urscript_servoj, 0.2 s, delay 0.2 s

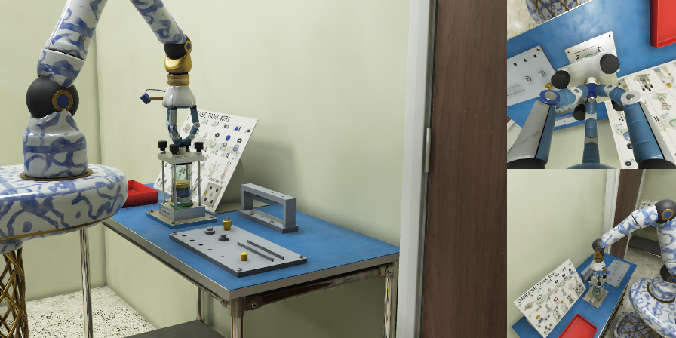R joints -9 19 15 114 -7 48 -14, 437 149 213, 0 0 -100, 75 66 0, 13, tips 0 -14 145, 13 7 147, -13 7 147. Torso joints 582. Base. Camera -327 -1491 472, 51 84 -19, 85 -52 0
servoj([-0.1563, 0.3360, 0.2600, 1.9899, -0.1208, 0.8312, -0.2393])
rq_move(232)
set_thumb([0.000, -0.014, 0.145])
set_index([0.013, 0.007, 0.147])
set_middle([-0.013, 0.007, 0.147])
set_torso([0.582])
set_base([0.000, 0.000, 0.0000])

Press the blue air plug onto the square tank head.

servoj([-0.1392, 0.2854, 0.2611, 1.9559, -0.1030, 0.9190, -0.2605])
rq_move(209)
set_thumb([0.000, -0.023, 0.145])
set_index([0.021, 0.012, 0.146])
set_middle([-0.021, 0.011, 0.146])
